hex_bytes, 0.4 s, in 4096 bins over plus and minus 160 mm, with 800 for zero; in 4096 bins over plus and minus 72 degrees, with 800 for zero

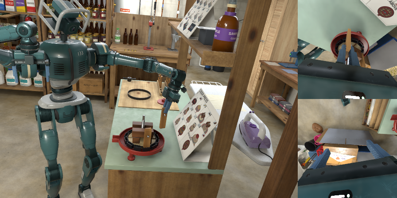R -466 389 977, 0 100 0, 94 0 33, 110. L 145 588 1184, -24 97 -9, 38 1 -93, 11. Base. Camera 798, 4 41 91, 100 -9 0

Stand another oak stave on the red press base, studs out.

800800800800800800000581CA48B87867FD640FFB800800800
